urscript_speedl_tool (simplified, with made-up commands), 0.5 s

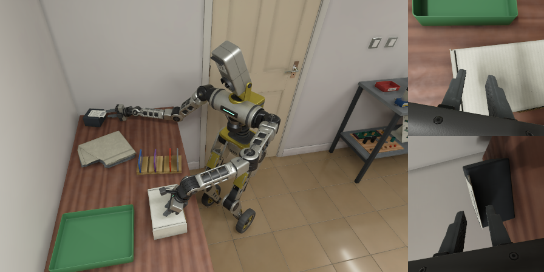R -634 1077 1509, -98 17 6, 17 99 -1, 30. L -131 995 677, -50 86 4, 8 0 100, 30. Base. Camera 1159, 2 64 77, 100 -3 0

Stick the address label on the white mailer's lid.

right: speedl(in_tool([0.003, -0.005, 0.058, 0.00, 0.00, 0.00]), a=5)
right: rq_move(186)
left: speedl(in_tool([0.000, 0.000, 0.000, 0.00, 0.00, 0.00]), a=5)
left: rq_move(185)
set_base([0.000, 0.000, 0.000])
